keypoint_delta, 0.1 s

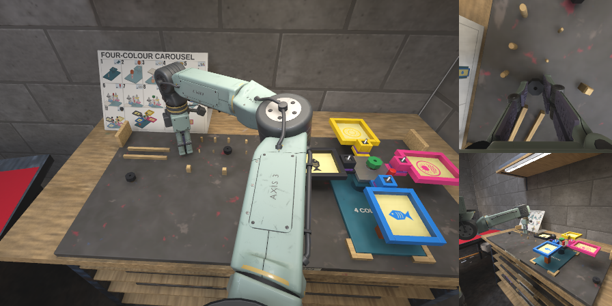R -156 508 583, 0 100 0, 33 0 -94, 27. Base. Camera 553, 0 68 73, 100 0 0

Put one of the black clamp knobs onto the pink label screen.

R505477499508500475492500525 B500500500
